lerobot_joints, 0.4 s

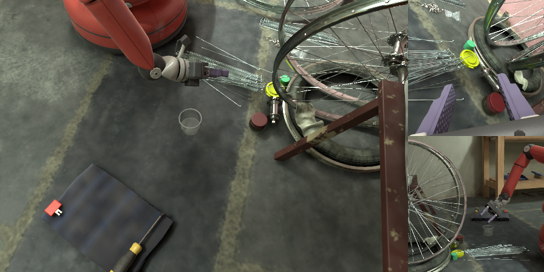R joints -16 69 25 101 71 45 -32, 346 453 164, -46 78 -42, 37 60 71, 55. Torso joints 22. Camera 952 533 911, -45 -9 -89, -24 97 3
{"j1.pos": -15.6, "j2.pos": 69.2, "j3.pos": 25.0, "j4.pos": 101.0, "j5.pos": 70.9, "j6.pos": 44.6, "j7.pos": -31.9, "grip.pos": 50, "t1.pos": 22.4}

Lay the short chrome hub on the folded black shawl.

{"j1.pos": -19.9, "j2.pos": 74.4, "j3.pos": 32.4, "j4.pos": 97.4, "j5.pos": 87.8, "j6.pos": 25.8, "j7.pos": -55.6, "grip.pos": 34, "t1.pos": 22.3}
